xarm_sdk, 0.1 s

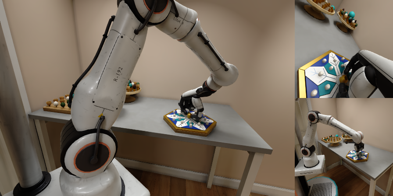R 604 3 35, 10 1 -100, 27 96 3, 18, tips 24 39 155, 24 94 157, 9 62 104, -14 57 92, -31 56 80. Base. Camera -46 -300 361, 68 66 -32, 70 -71 3
arm.set_servo_cartesian([604.2, 2.5, 34.9, 178.0, 5.3, 164.1])
arm.set_gripper_position(114)
arm.move_thumb(24.1, 38.6, 154.6)
arm.move_index(24.3, 94.4, 156.7)
arm.move_middle(9.2, 61.9, 104.4)
arm.move_ring(-14.2, 56.9, 92.1)
arm.move_little(-30.9, 55.6, 80.4)
base.move(0.0, 0.0, 0.0)

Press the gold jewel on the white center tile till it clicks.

arm.set_servo_cartesian([604.1, 2.8, 38.2, 178.0, 5.3, 164.1])
arm.set_gripper_position(116)
arm.move_thumb(24.0, 38.6, 154.6)
arm.move_index(24.3, 94.5, 156.7)
arm.move_middle(9.3, 61.9, 104.5)
arm.move_ring(-14.2, 56.7, 93.7)
arm.move_little(-30.1, 55.5, 81.9)
base.move(-0.2, 0.0, 0.0)
